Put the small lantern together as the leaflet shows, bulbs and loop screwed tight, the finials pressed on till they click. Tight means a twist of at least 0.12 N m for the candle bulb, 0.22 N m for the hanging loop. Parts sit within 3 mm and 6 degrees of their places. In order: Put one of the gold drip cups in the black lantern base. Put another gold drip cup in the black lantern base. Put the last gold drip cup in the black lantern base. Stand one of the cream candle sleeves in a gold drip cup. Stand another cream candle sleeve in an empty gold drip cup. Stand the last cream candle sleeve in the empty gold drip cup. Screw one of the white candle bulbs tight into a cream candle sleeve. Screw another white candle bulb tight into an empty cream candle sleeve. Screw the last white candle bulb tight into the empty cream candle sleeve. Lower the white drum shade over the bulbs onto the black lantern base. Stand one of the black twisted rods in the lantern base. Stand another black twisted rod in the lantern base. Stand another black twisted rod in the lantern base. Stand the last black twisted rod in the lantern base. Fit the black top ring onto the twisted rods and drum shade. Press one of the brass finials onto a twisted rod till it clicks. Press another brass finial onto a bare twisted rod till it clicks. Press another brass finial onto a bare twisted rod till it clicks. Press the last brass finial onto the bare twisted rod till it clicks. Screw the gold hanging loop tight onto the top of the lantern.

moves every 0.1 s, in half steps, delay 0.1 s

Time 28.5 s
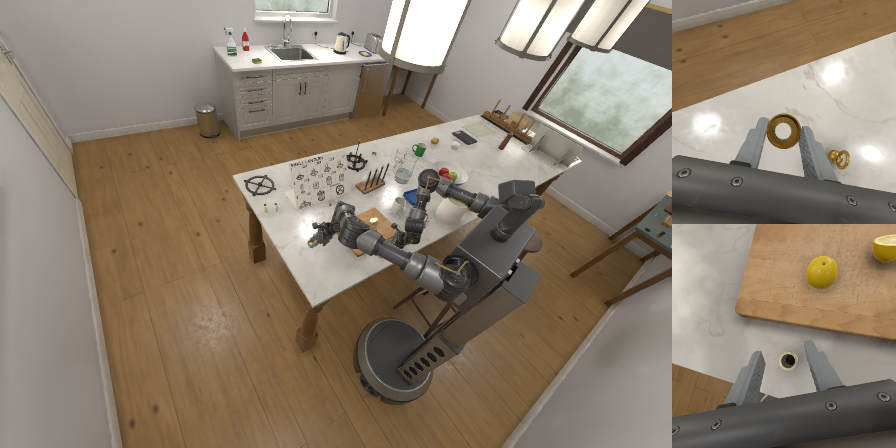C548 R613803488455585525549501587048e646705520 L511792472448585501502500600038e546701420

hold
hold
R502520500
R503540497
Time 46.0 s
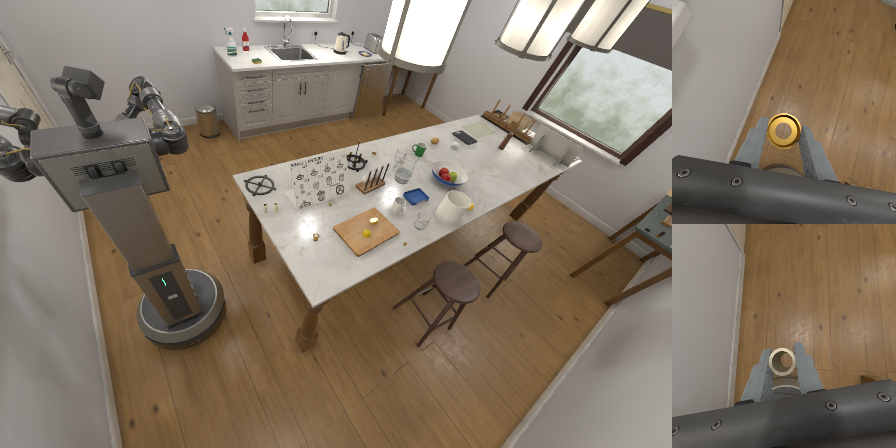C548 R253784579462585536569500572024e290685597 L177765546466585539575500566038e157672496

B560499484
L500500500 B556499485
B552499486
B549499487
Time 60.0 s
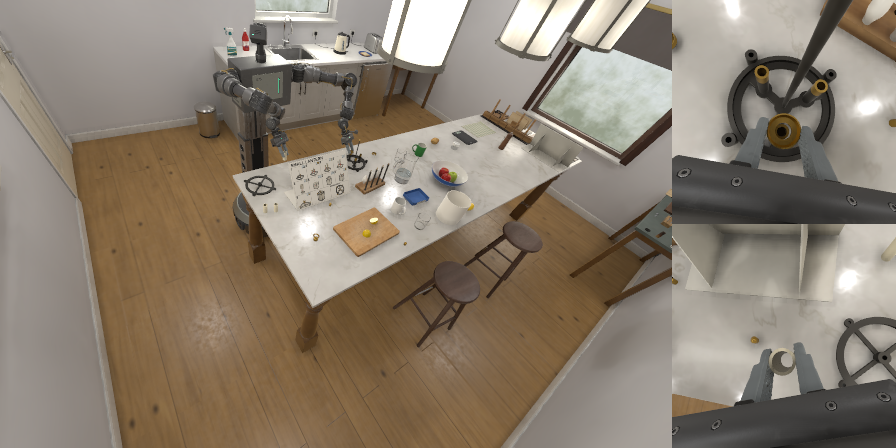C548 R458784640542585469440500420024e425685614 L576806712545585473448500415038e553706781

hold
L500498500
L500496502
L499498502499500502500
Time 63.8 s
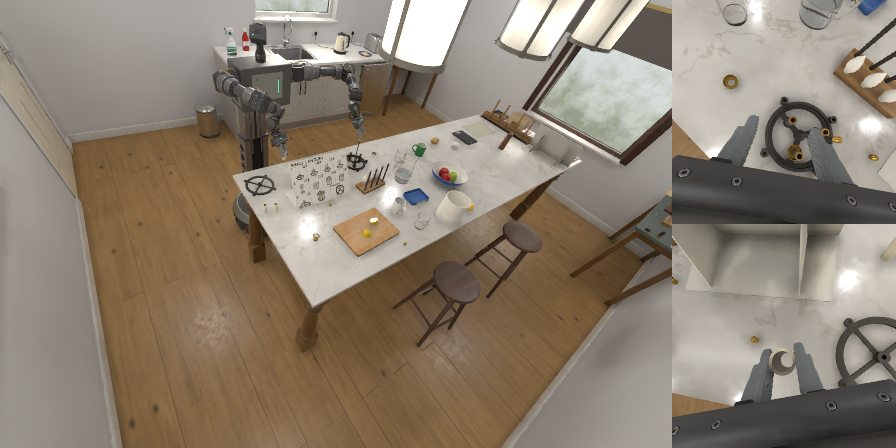C548 R458783640542585469440500420024e425685614 L593776724548586481464500407060e550695794

L584576553502476500500
L581574551501476498500
L579574550500476498500
L581574551500476498500
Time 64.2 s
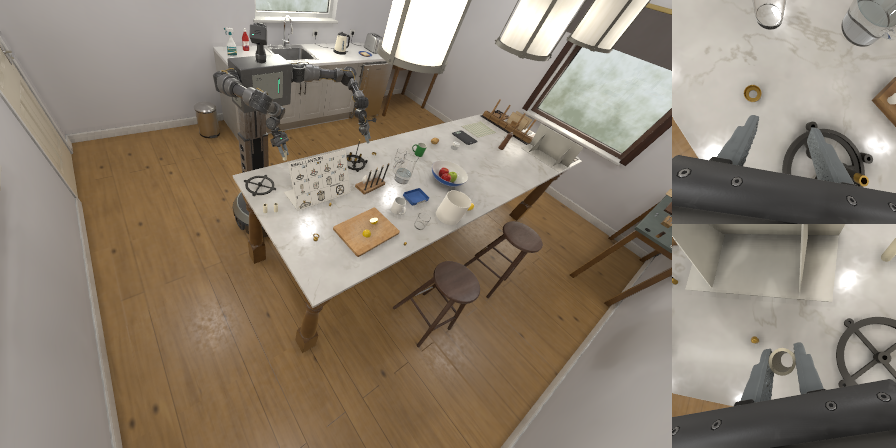C548 R458783640542585469440500420024e426685614 L610790734551586490480501402060e551699791

L579572550500478498500
L576570547500480498500
L562556540500482498500
L542540526500488500500
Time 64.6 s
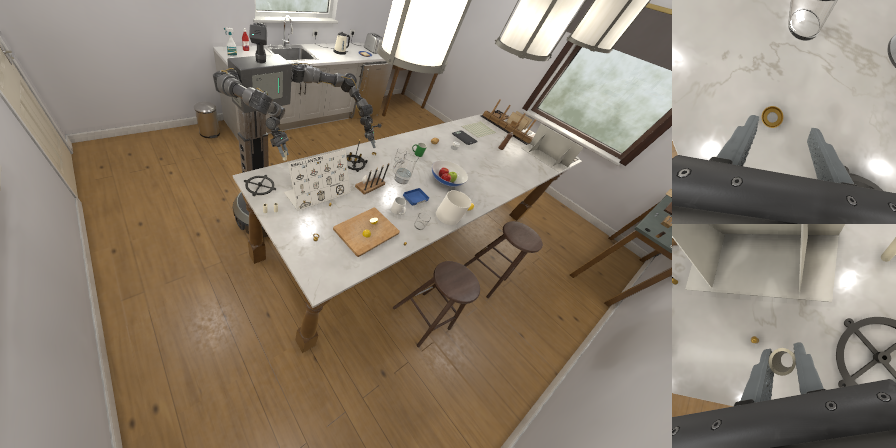C548 R458783640542585469440500420024e425685614 L626804744551586498495500400060e553707782

L522520513
L507506504500498498500
hold
hold
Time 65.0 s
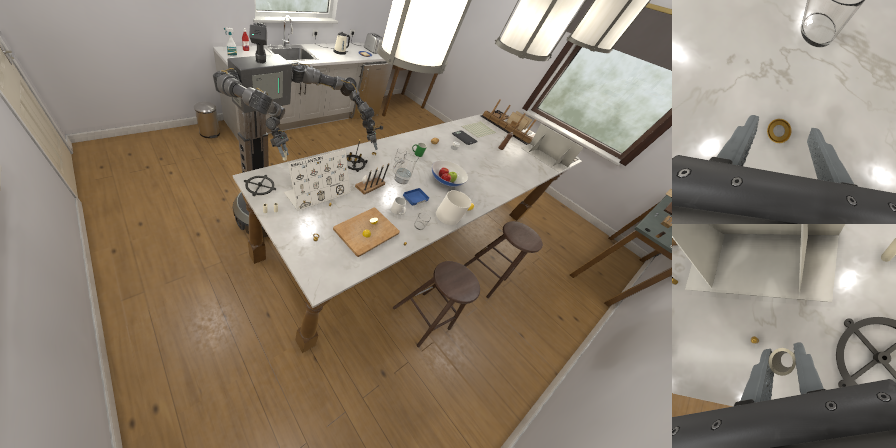C548 R458784640542585469440500420024e426685614 L630808746552586499499500400060e553712777

hold
L500524500
L500546500
L500560500
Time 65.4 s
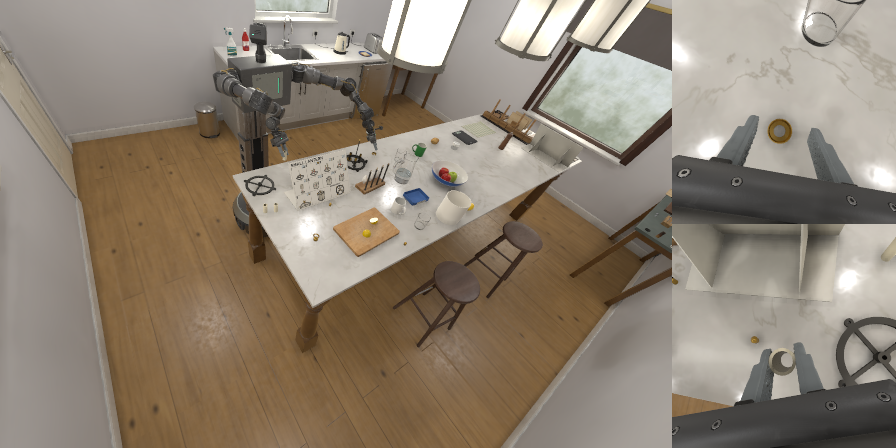C548 R458783640542585469440500420024e425685614 L630811746552585499499500400060e553713776

L500558500
L500554500
L500546500
L500528500
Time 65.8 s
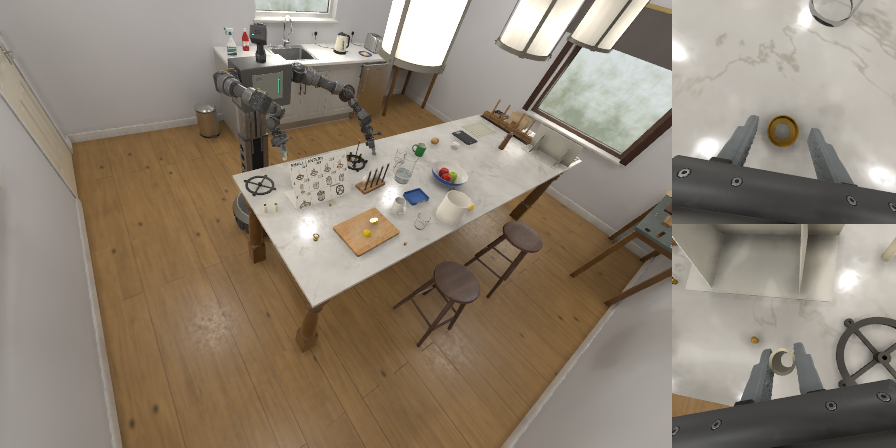C548 R458783640542585469440500420024e425685614 L630822746552586500499500400060e552721770

hold
hold
hold
L498498500500500500460
L498498500500500500460
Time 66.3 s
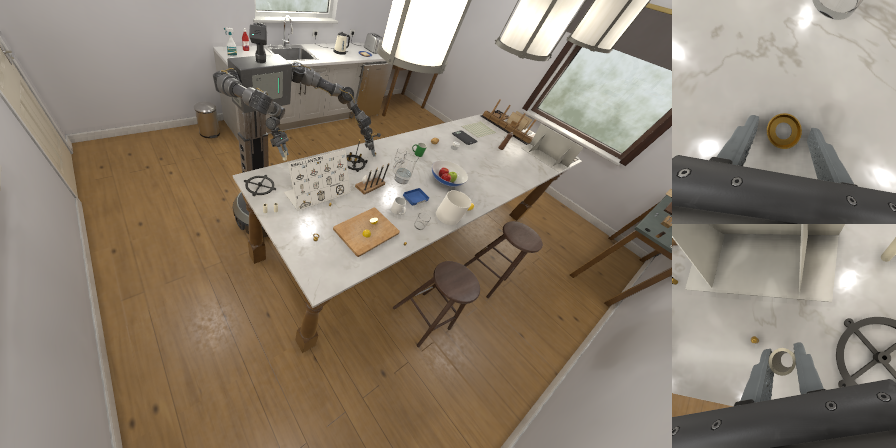C548 R458783640542585469440500420024e425685614 L630825746552585499499500400060e551725768

L500498500500500500460
L500500500500500500460
L500500500500500500460
hold
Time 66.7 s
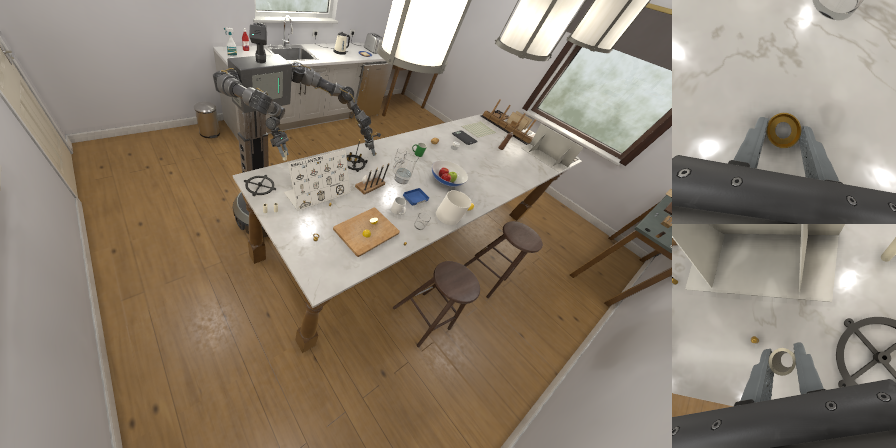C548 R458783640542585469440500420024e425685614 L630825747552585499499500400039e551725769

hold
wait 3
L495478495500502500500e507476511
L489460488500508500500e510456524
L483454482500522500500
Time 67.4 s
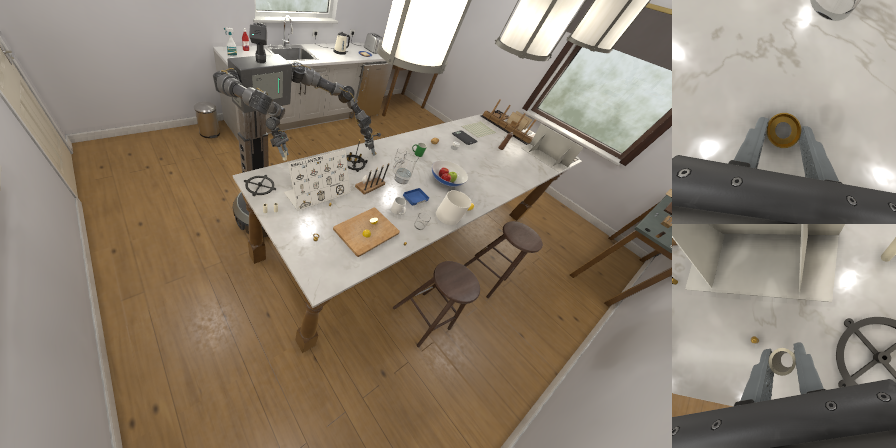C548 R458784640542585469440500420024e425685614 L629822746552585499498500400039e551723769

L475466473500540500500
L465470461500554500500
L457472451500564500500
L451470444500568500500
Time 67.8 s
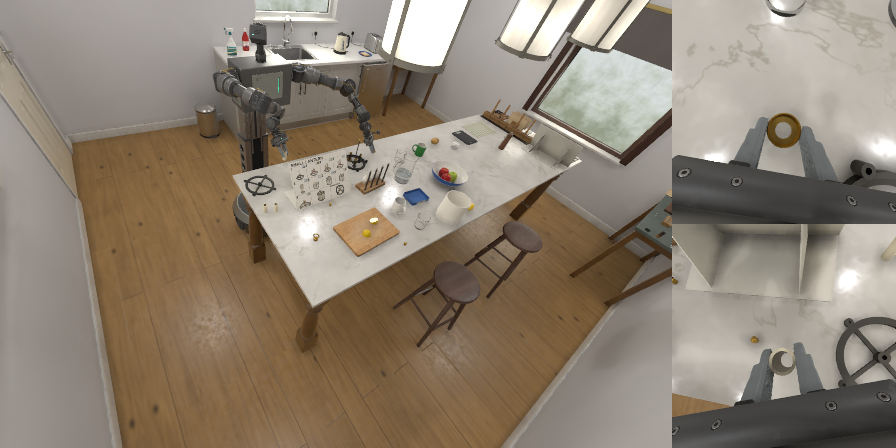C548 R458783640542585469440500420024e425685614 L624815740550585485470501405039e552715778

L448468443498570500500
L446468444498572500500
L445468446498572500500
L445468446500572500500
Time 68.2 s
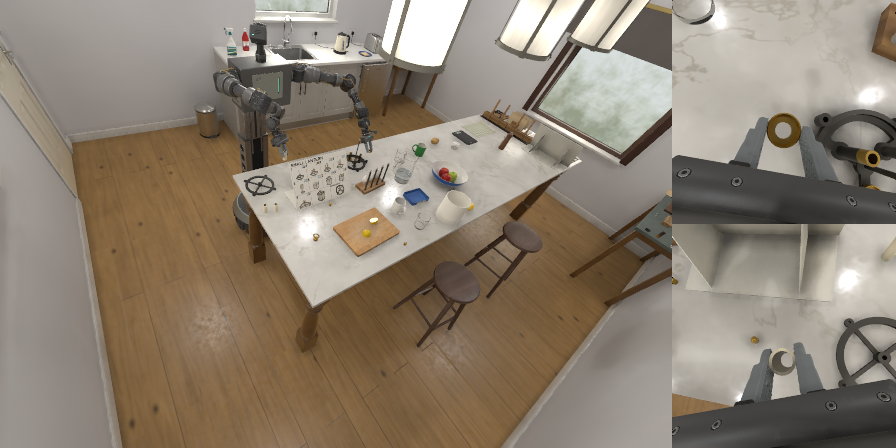C548 R458783640542585469440500420024e425685614 L614809729538585463430501429039e552709785

L445468446500572502500e499488504
L445472448500570502500e500496498
L449476453499564502500e505496486
L457482460498556500500
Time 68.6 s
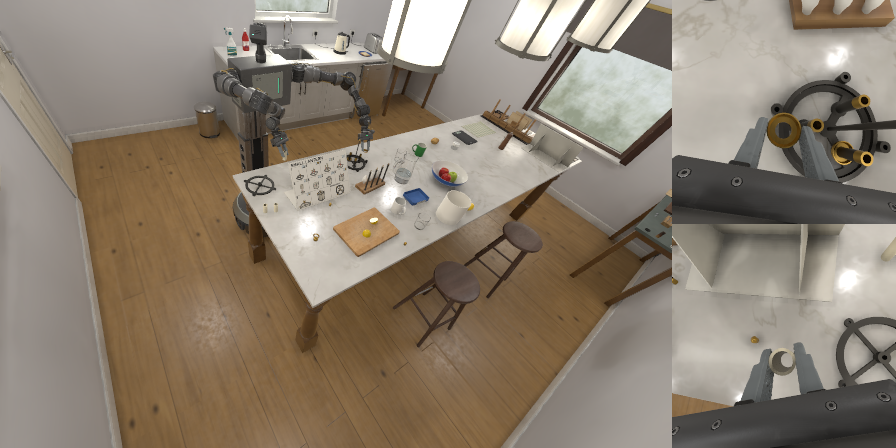C548 R458783640542585469440500420024e425685614 L603803719517585450405501469039e552706787

L465488468500546500500
L471492476500534500500
L480494485500524500500
hold
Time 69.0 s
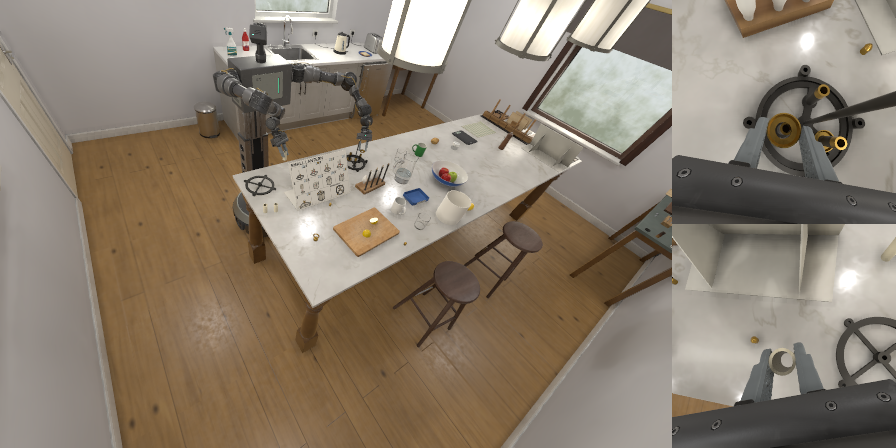C548 R458784640542585469440500420024e425685614 L596801713502585447400501498039e553705782

hold
hold
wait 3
L498504499
L498508499500500502500
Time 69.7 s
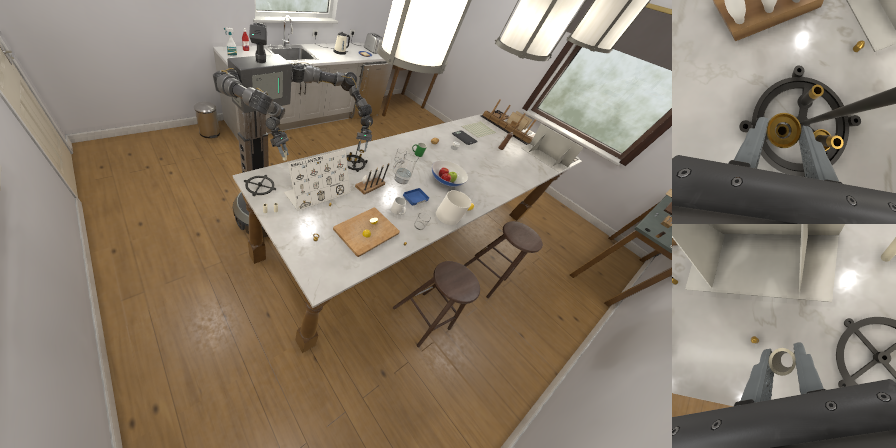C548 R458783640542585469440500420024e425685614 L596801712500585447400501502039e553705781

L500512498
L500512500502500501500
L498512500
L498510500
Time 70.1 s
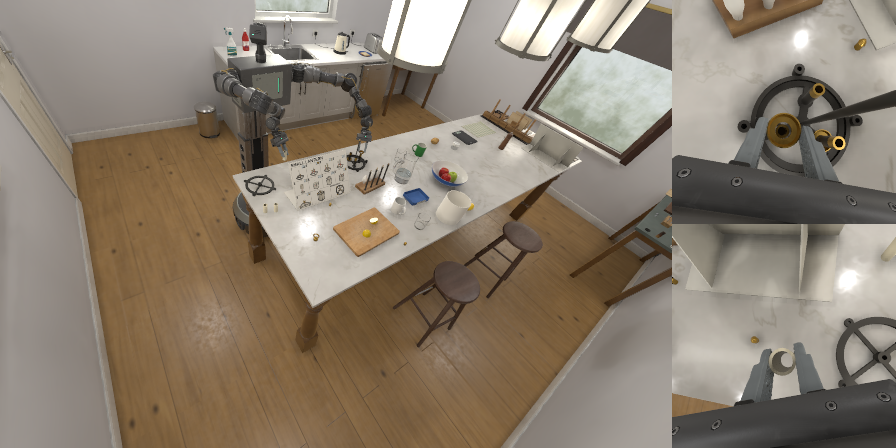C548 R458783640542585469440500420024e425685614 L595803712499585448400500502039e553706780

L498510500
L500510498
L500510500
L500510500
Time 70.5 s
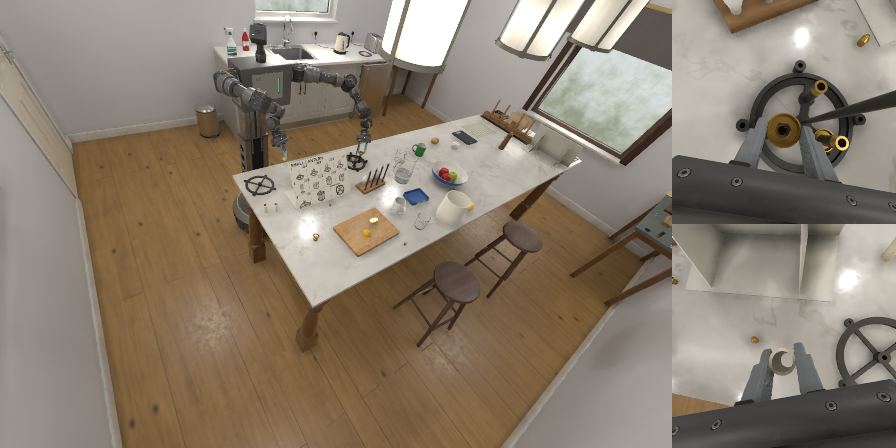C548 R458783640542585469440500420024e425685614 L595805712499586448400500502039e553707779

L500510500
L500510500
hold
hold
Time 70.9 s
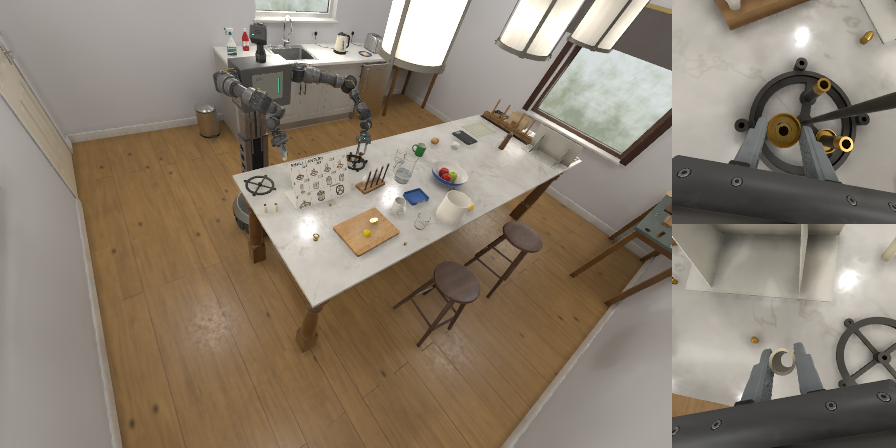C548 R458783640542585469440500420024e425685614 L595807712499586448400500502039e553709778

hold
L498520500
L498540500
L498554500
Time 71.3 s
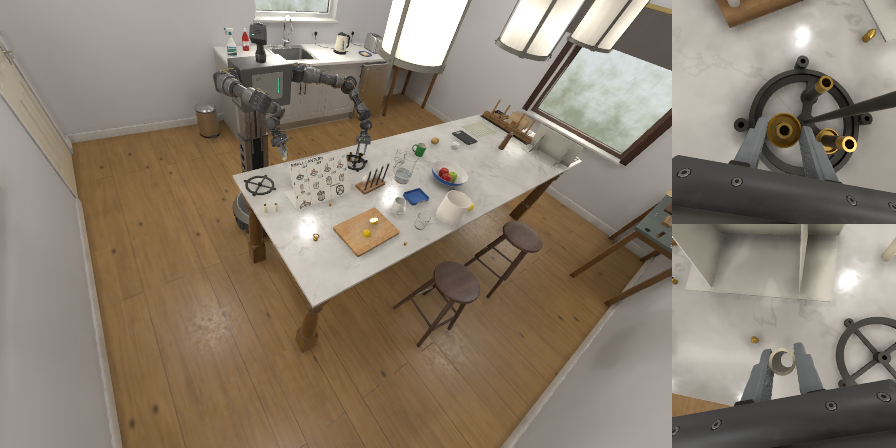C548 R458783640542585469440500420024e425685614 L595810712499586448400499502039e553709778

L500552500
L500550500
L498544500
L498528500
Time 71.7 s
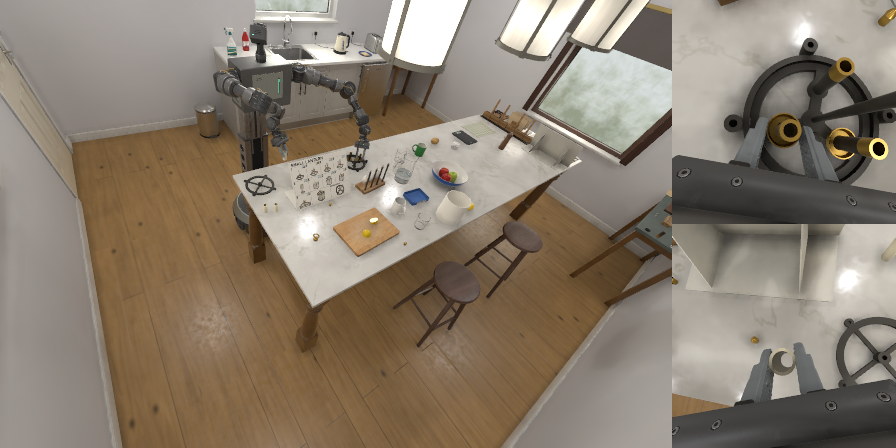C548 R458784640542585469440500420024e425685614 L595820712498586448400499502039e552717773

L500510500500500500511
hold
hold
hold
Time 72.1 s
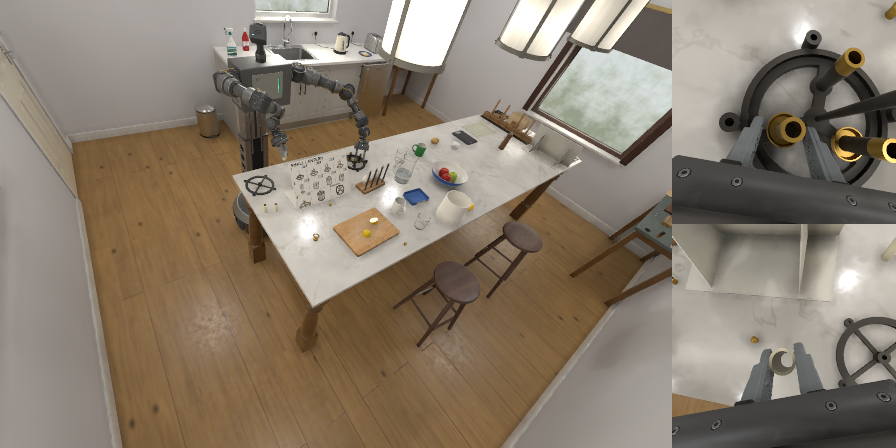C548 R458783640542585469440500420024e425685614 L595823712498586448400499502050e552720772

hold
hold
L498470500
L500440500
L500408500500500498500
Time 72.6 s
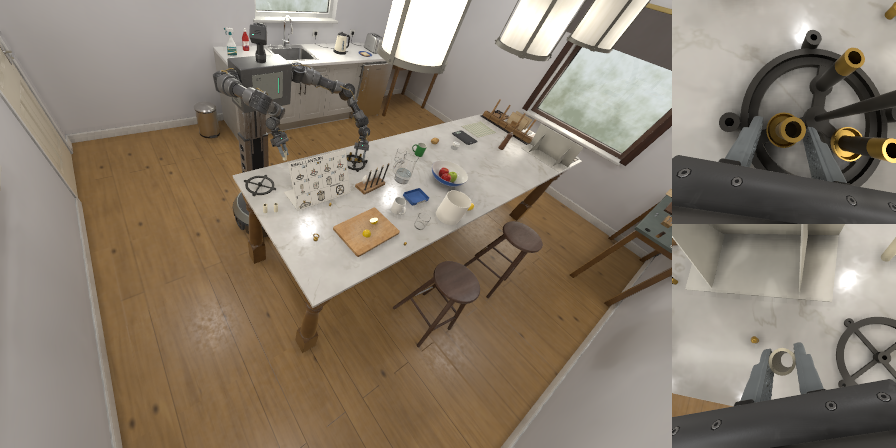C548 R458784640542585469440500420024e425685614 L595821712498586448400499502050e552719772

L498392500
L498380500
L498378500
L500376498
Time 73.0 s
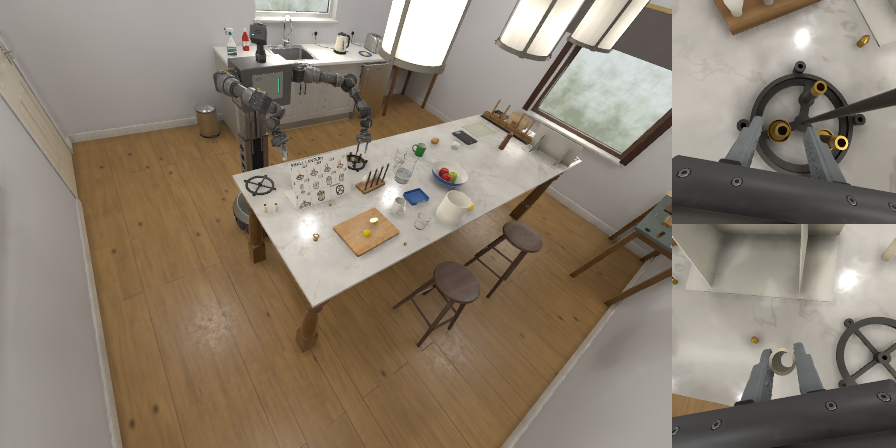C548 R458783640542585469440500420024e425685614 L595801712500585448400500502050e553705781

L499378496500502500510
L491384496502504500500
L478400495504510501500
L457432492512526499500
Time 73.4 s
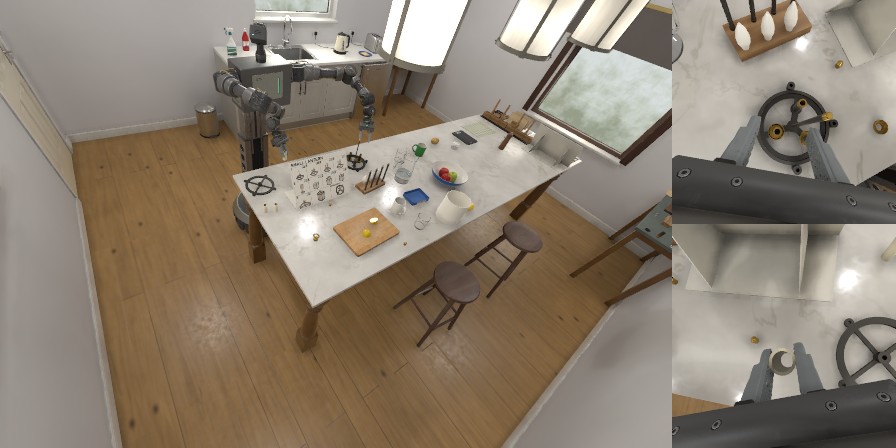C548 R458784640542585469440500420024e425685614 L595778712500586448400501502060e551695789

L437466489520542497500
L416488484528556495500
L404498481531564492500
L398520481530568488500e511482437
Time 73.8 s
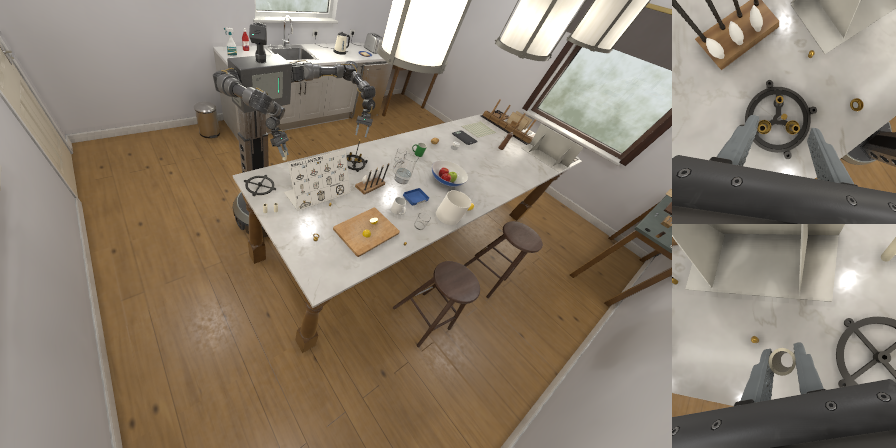C548 R458783640542585469440500420024e425685614 L583769711490591459404502527060e552688786

L399544483529568484500e511498431
L403564484527566483500
L409570482522564480500
L411576482517562477500
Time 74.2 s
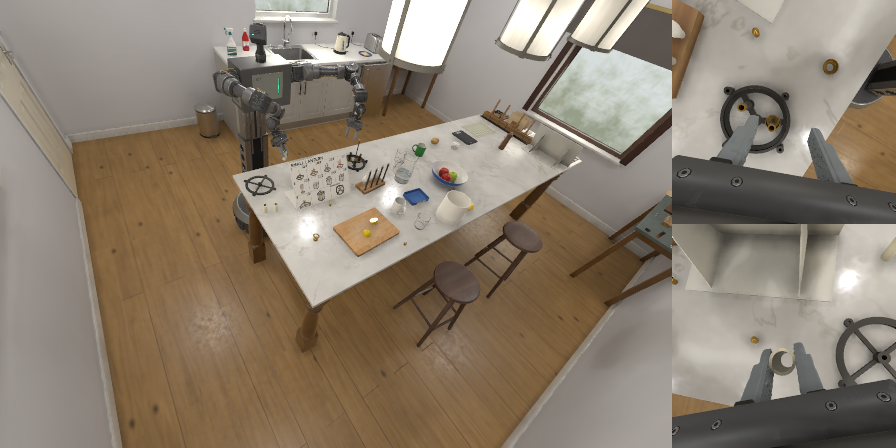C548 R458783640542585469440500420024e425685614 L564775707487598483425502566060e554686773

L412574479512562474500
L410574478510562473500e502534421
L412572477509562471500e498542410
L414570477507560471500e491550401
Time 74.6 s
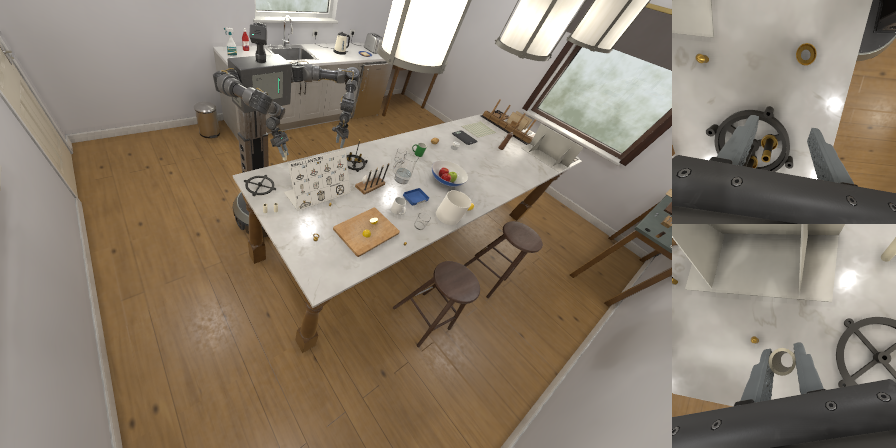C548 R458783640542585469440500420024e426685614 L547790703500600496460504592060e555690758

L422566477508558473500e482546391
L431556481507550478500
L444546483506540482500
L458532488503528487500
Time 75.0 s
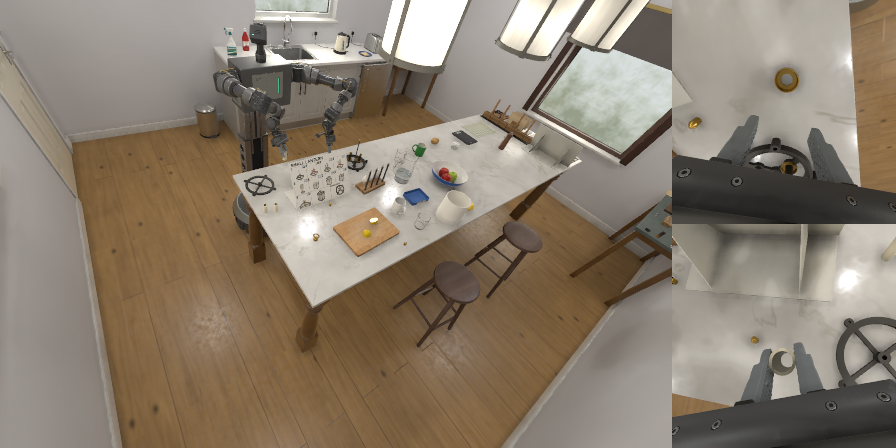C548 R458784640542585469440500420024e425685614 L531804699518598498499502600060e551699737

L471522493502520491500
L485512498501510496500
hold
hold
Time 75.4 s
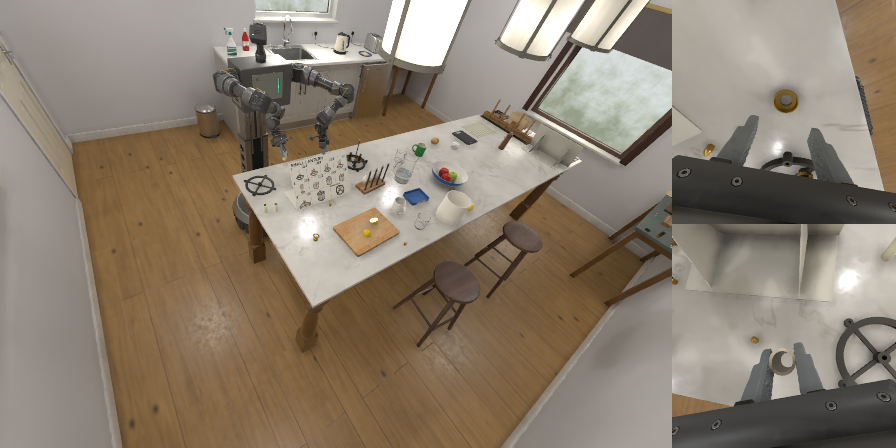C548 R458783640542585469440500420024e426685614 L525809697524597496514500599060e548704727

L500500500500500500500
hold
L500512500
L502532500
L504552499
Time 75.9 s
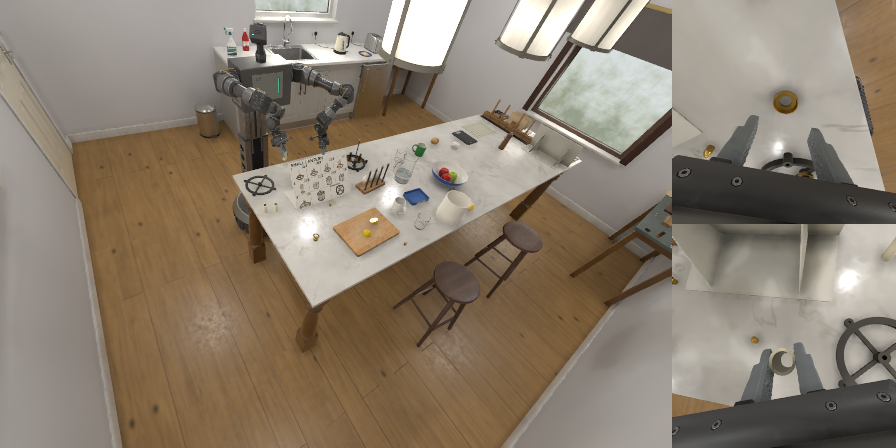C548 R458783640542585469440500420024e425685614 L525809697524597496514500599060e548705727

L504558499
L502556500500500498500
L500552500
L498538500
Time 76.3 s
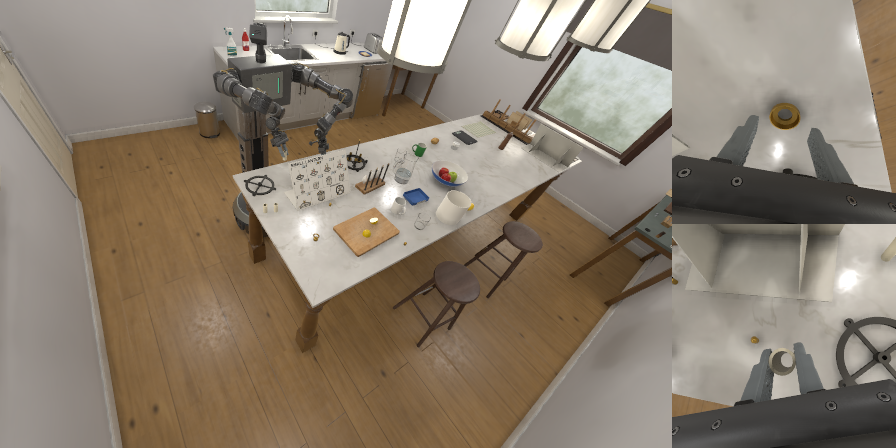C548 R458784640542585469440500420024e425685614 L526820697525597496514500599060e547713727

L498520500
L500504500500500500500
hold
L500500500500500500460
